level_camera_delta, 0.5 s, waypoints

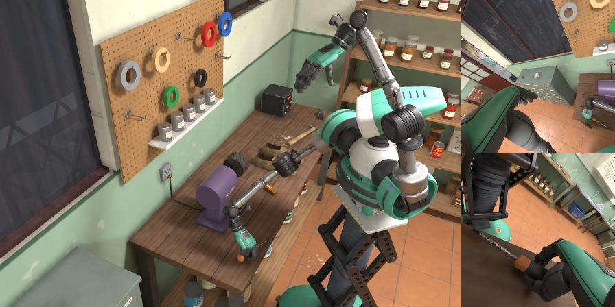R 102 1380 1184, -4 100 -5, 73 0 -68, 23, tips 15 26 124, 22 64 126, 5 65 124, -10 43 56, -22 42 51. L 274 529 1141, 0 100 0, 95 0 31, 96, tips 15 12 123, 21 -106 124, 4 -106 125, -13 -107 122, -28 -104 102. Camera 1408, 1 57 82, 100 -2 0

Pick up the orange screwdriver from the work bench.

R501513500501498500485t505542480i499477491m500481492r500499500l500500500 L500500500
